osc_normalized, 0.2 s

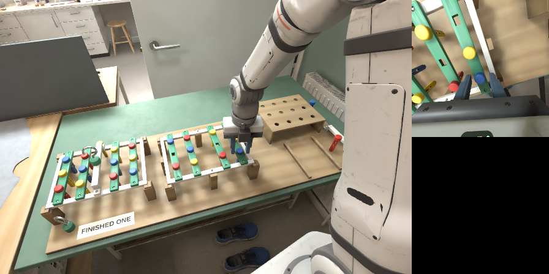R 460 -85 115, -1 0 -100, -48 -88 1, 36. Base. Camera 104 221 632, 63 -33 -70, -49 -87 -3

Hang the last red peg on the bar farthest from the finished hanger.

[-0.010, -0.016, 0.086, 0.000, 0.000, 0.000, 0.34, 0.000, 0.000, 0.000]
